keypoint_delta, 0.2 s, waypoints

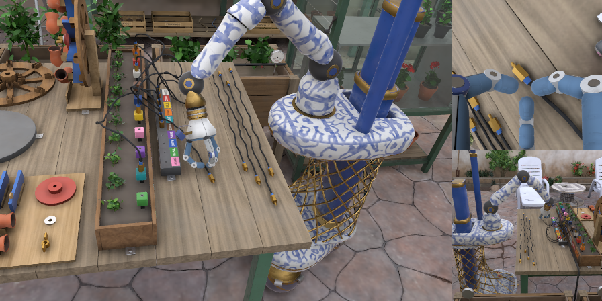R 14 775 867, 25 81 -52, -36 58 73, 18, tips 0 -19 130, 13 8 130, -14 8 130. Base. Camera 805, 6 63 77, 100 -9 0

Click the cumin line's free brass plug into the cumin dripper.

R500500500503496494497505506t500498502i505503502m496502503 B500500500
